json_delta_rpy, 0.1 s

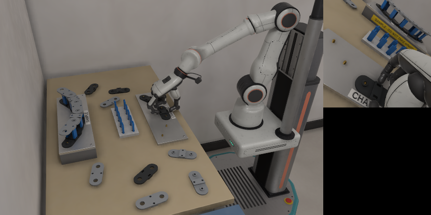R 483 -35 10, 3 0 -100, 100 3 3, 29, tips 23 32 155, 23 100 158, 9 64 89, -14 61 79, -31 60 72. Base. Camera 809 1116 828, -22 -81 -55, -96 27 0

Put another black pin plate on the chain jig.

{"arm": {"position": {"x": -0.3, "y": -0.2, "z": 0.3}, "grip": 0.23, "little": {"little_x": -1.1, "little_y": 0.7, "little_z": -0.9}}}
